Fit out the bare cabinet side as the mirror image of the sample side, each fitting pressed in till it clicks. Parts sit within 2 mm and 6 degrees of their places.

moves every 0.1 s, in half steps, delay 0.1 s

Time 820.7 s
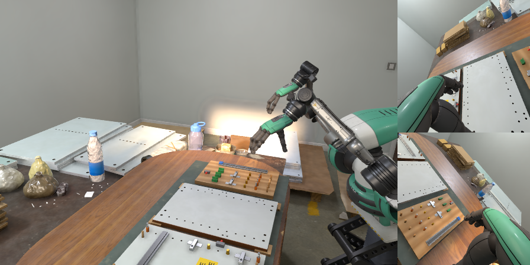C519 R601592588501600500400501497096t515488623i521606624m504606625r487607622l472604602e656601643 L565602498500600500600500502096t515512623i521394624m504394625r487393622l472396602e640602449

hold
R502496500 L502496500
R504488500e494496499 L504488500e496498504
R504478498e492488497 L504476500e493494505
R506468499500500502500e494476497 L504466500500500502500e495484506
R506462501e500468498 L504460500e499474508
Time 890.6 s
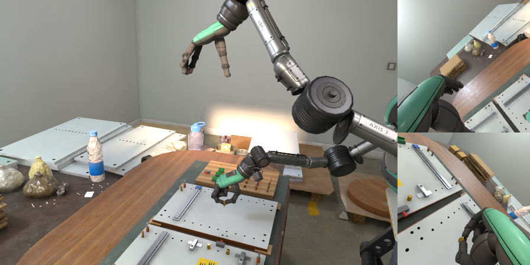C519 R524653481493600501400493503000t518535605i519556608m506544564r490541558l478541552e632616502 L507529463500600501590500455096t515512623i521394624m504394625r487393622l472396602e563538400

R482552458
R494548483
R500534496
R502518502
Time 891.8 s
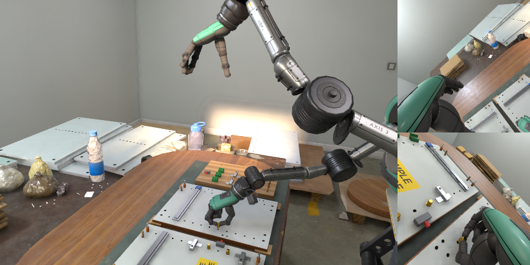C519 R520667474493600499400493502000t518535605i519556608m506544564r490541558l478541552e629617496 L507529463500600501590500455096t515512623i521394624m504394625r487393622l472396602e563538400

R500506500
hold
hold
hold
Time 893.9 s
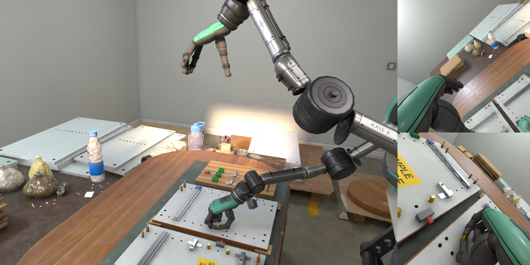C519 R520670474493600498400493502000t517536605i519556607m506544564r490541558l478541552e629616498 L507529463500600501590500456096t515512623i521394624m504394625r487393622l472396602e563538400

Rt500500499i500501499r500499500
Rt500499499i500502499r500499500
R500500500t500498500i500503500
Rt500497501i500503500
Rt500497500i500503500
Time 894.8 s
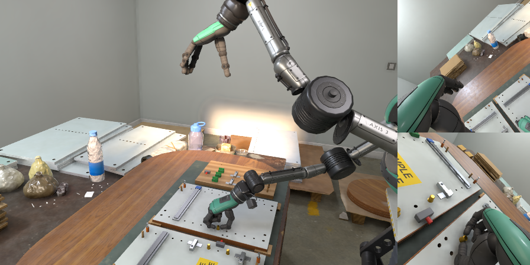C519 R520671474493600499400493502007t517531605i518562607m506544567r490540559l478541554e629616497 L507529463500600501590500455096t515512623i521394624m504394625r487393622l472396602e563538400

R500480500t500499501i500501501m500499503r500500503l501499503
R500468502m500500502r500500502l500500502
R503450508500498500500m500500502r500500502l500500502
R508434519l500500502
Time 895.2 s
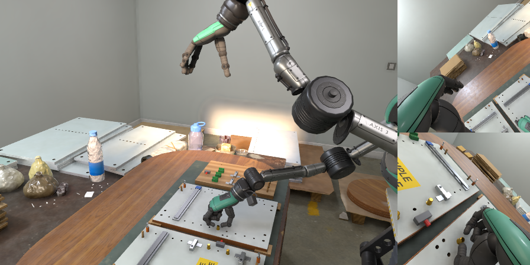C519 R520666474493600499400493502009t517530606i518564608m506543573r490540564l479539557e629615499 L507529463500600501590500455096t515512623i521394624m504394625r487393622l472396602e563538400

R523440553500496498500r500500502
R536456582500496498500
R545472603500494498500
R547480608500494498500
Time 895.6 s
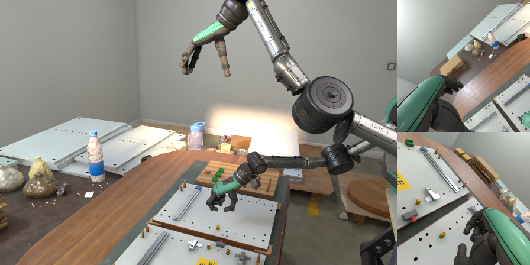C519 R524656483494600499400494500009t517530606i518564608m506543574r490540566l479539559e633615507 L507529463500600501590500455096t515512623i521394624m504394625r487393622l472396602e563538400

R547484609500494496500
R547486608500494496500
R547488608e548484561
R547492608500496498500
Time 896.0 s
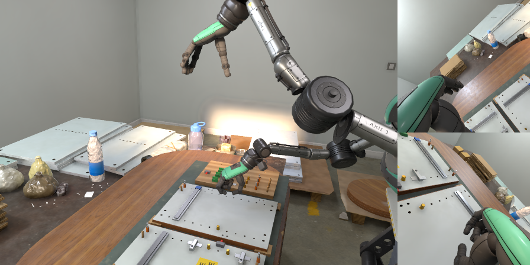C519 R535651507495600499400495495009t517530606i518564608m506543574r490540566l479539559e646614523 L507529463500600501590500455096t515512623i521394624m504394625r487393622l472396602e563538400

R547498608500494498500
R547502608500494498500
R549508610500494496500
R549510608500494496500
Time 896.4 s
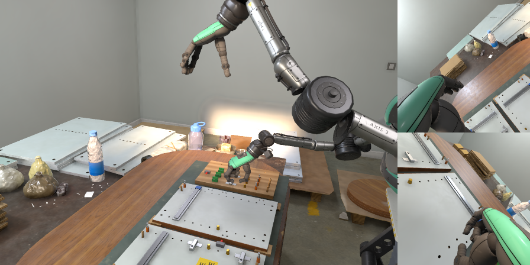C519 R545651529496600500400496491009t517530606i518564608m506543574r490540566l479539559e655610532 L507529463500600501590500455096t515512623i521394624m504394625r487393622l472396602e563538400

R547514608500494498500
R547518606500494498500
R547520606
R546522601500496498500
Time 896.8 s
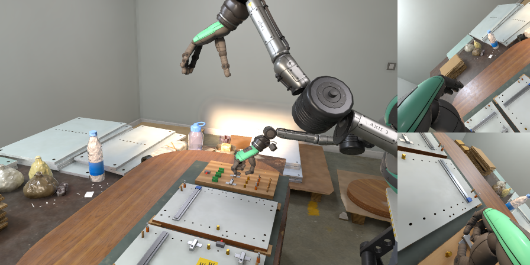C519 R553654548497600500401497487009t517530606i518564608m506543574r490540566l479539559e660608536 L507529463500600501590500455096t515512623i521394624m504394625r487393622l472396602e563538400

R539532585500496498500
R530540563502494498500
R517540534
R505532513
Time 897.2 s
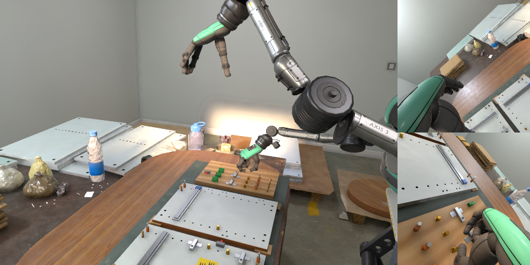C519 R562661567498600500401498484009t517530606i518564608m506543574r490540566l479539559e660606537 L507529463500600501590500455096t515512623i521394624m504394625r487393622l472396602e563538400

R500520500
hold
hold
hold
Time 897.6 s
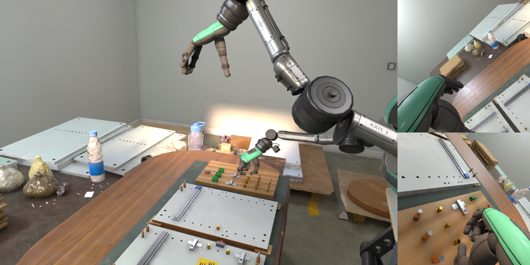C519 R562664567498600501401499484009t517530606i518564608m506543574r490540566l479539559e660607537 L507529463500600501590500456096t515512623i521394624m504394625r487393622l472396602e563538400

hold
R502504498
R504510496498502500500
R504516496
R502518498
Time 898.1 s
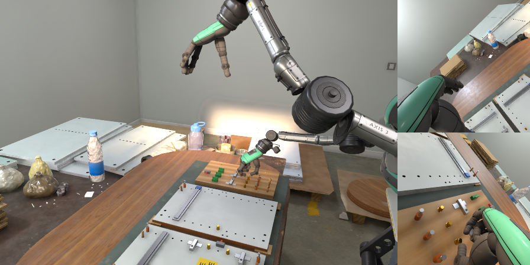C519 R562666567498600500401499485009t517530606i518564608m506543574r490540566l479539559e660608536 L507529463500600501590500455096t515512623i521394624m504394625r487393622l472396602e563538400

R500516498
R500510498
hold
R500502500
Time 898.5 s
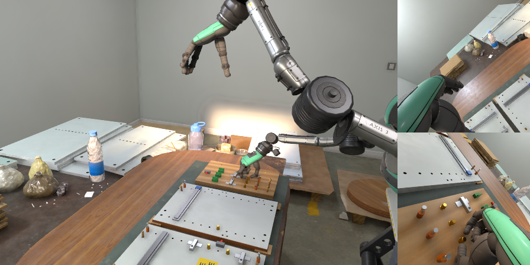C519 R562668567499600500401499485009t517530606i518564608m506543574r490540566l479539559e660608536 L507529463500600501590500455096t515512623i521394624m504394625r487393622l472396602e563538400

Rt500503500i500497500
Rt500505500i500495500
Ri500495500
Ri501495500
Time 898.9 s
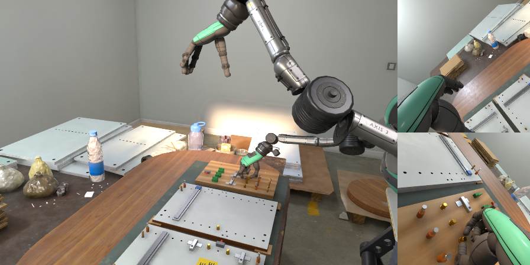C519 R562669567499600500401499485004t517533606i518561608m506543574r490540566l479539559e659608536 L507529463500600501590500455096t515512623i521394624m504394625r487393622l472396602e563538400

Ri501494500
Rt500501500i501494500
Rt500498500i500499499
Rt500502498i500498497m500500498r500501498l500500499
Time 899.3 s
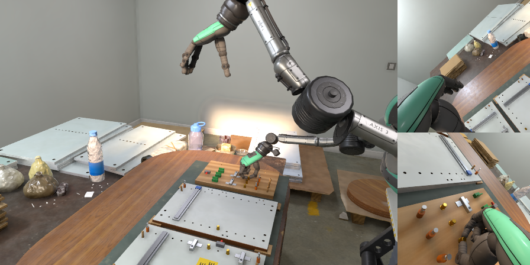C519 R562668567498600500401498485001t517533607i519556609m506543574r490540566l479539559e659608536 L507529463500600501590500455096t515512623i521394624m504394625r487393622l472396602e563538400

Rm500500497r500500497l501500497
Rt501505498i501497499m500500497r500500497
Rm500500497r500500497l501500497
Rt501503499m500500497r500500497
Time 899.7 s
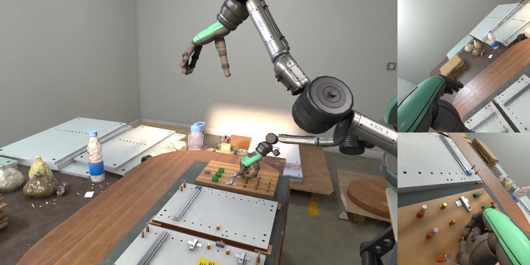C519 R562669567499600500401499485000t518535606i519556608m506543571r490540563l479539556e659608536 L507529463500600501590500455096t515512623i521394624m504394625r487393622l472396602e563538400

Rt500502500i500497499m500500497r500500497l500501498
Rm500500497r500501498
Rt500502499m500501498
Rr499502499l500501500
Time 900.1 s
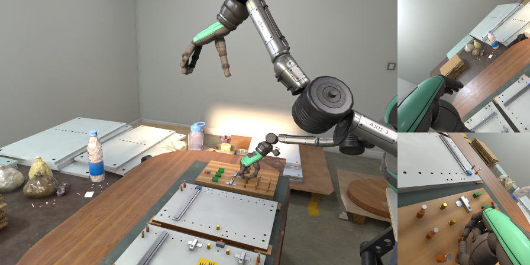C519 R562669567499600500401499485000t517535606i519556608m506544567r491541560l479540554e659608536 L507529463500600501590500455096t515512623i521394624m504394625r487393622l472396602e563538400

Ri500498499r499501500
Rm500500501
Rt501502499
hold
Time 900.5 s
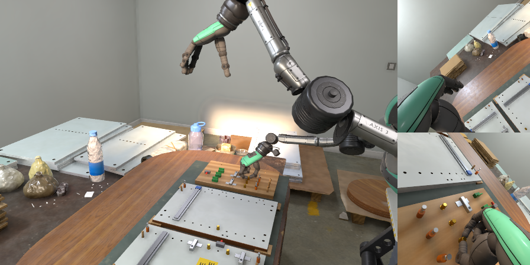C519 R562669567499600500401499485000t517535606i519556608m506544567r490541560l479541554e659608536 L507529463500600501590500455096t515512623i521394624m504394625r487393622l472396602e563538400

hold
R502486500
R502472500
R500448500
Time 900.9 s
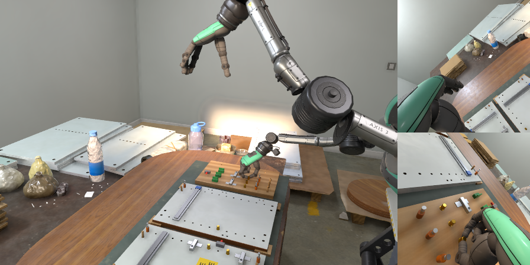C519 R562667567498600500401498485000t518535606i519556608m506544568r490541560l479541554e660608536 L507530463500600501590500455096t515512623i521394624m504394625r487393622l472396602e563538400

R497434494500504500500
R481430466500510502500
R467442434500516502500
R453460413500520504500
